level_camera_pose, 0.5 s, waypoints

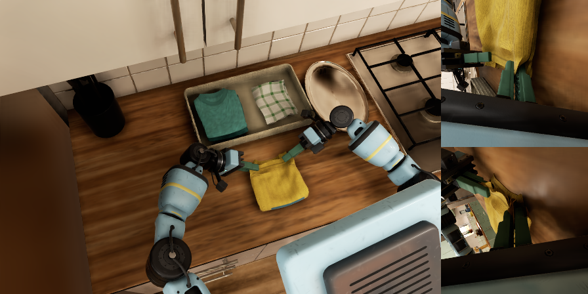R 219 1014 433, -75 50 -44, 41 86 29, 4. L 111 1013 398, 87 50 5, -50 87 2, 4. Base. Camera 1944, 0 91 42, 100 -1 0
R555753358425550456541586529004 L528753349587550505450587502004 B500500500

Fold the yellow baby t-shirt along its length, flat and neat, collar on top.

R554754361425553461543584532002 L527754352585553510447585503002
